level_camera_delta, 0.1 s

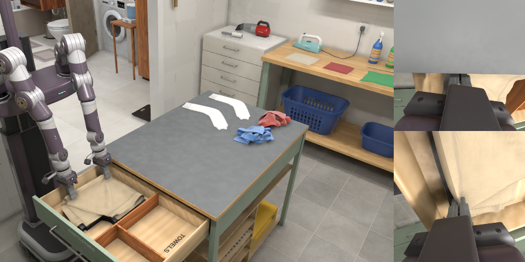R -537 1148 1240, 17 98 -13, 78 -21 -60, 8. L -411 1148 1394, 17 98 -13, 77 -22 -60, 7. Base. Camera 1911, 2 52 85, 100 -4 0

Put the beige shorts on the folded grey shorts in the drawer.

R493503507502499503497 L493502507502500503498 B500500500
